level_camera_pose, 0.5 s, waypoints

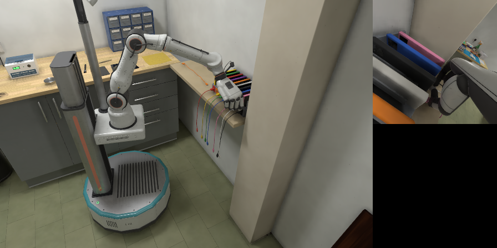R 263 800 1159, 12 99 7, 53 -1 -84, 1, tips 23 50 155, 26 81 157, 9 64 89, -15 61 80, -31 59 72. Base. Camera 1728, -1 61 79, 100 1 0
R566700540512599507553499416001t500500500i500500500m500500500r500500500l500500500 B500500500

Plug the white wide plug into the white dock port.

R566700539512599507553499416000t502508496i501492496l501500500
